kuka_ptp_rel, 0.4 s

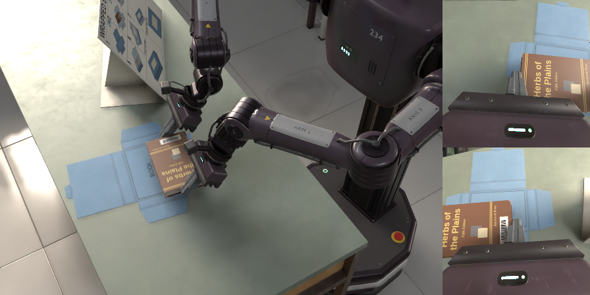R joints 110 47 -124 112 -60 -32 -13, 563 -251 57, 58 -19 -79, -29 -96 1, 0. L joints 85 9 -93 79 -60 -34 -45, 619 -72 57, 59 -16 -79, -28 -96 -1, 0. Torso joints 694. Base. Camera 1006 610 1213, -36 -50 -79, -79 61 -2

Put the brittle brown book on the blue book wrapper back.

R: PTP_REL {A1 -2.31, A2 2.24, A3 -1.50, A4 -9.35, A5 7.54, A6 2.61, A7 -9.96}
L: PTP_REL {A1 -1.04, A2 -12.49, A3 -1.98, A4 -21.78, A5 6.81, A6 6.61, A7 -10.15}
L: GRIP(0.4)
SET_torso({t1 -1.2})
